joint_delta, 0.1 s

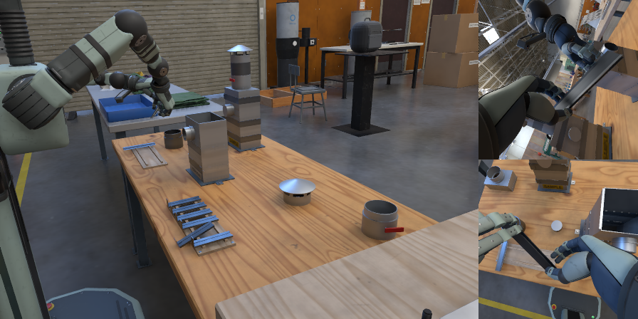R joints 125 -1 62 90 32 -24 54, 446 163 235, -39 70 -59, 70 -19 -69, 17, tips 13 25 104, 20 55 105, 5 54 105, -9 34 56. L joints 147 94 31 127 11 -4 -118, 491 242 266, 68 -26 -69, -35 71 -61, 20, tips 14 -22 104, 20 -55 105, 6 -55 105, -8 -37 47. Torso joints 677. Base. Camera 149 -1202 521, 39 85 -34, 90 -43 -4

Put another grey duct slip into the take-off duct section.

R492488502499498512507501t500500500i501500500m500500500r500500500 L500500501501501500501485t502480493i499509497m499508497r500500500 B500500500
